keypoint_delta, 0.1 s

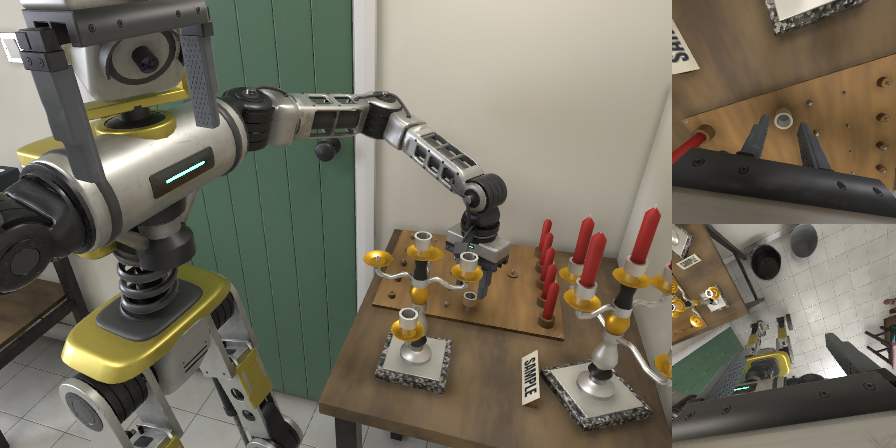R -143 116 349, 0 100 0, -46 0 -89, 110. L 252 591 767, 0 100 0, -66 0 75, 40. Base. Camera 648, -2 50 87, 100 3 0

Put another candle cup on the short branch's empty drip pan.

R500500500 L500503500500500500500500500 B500500500
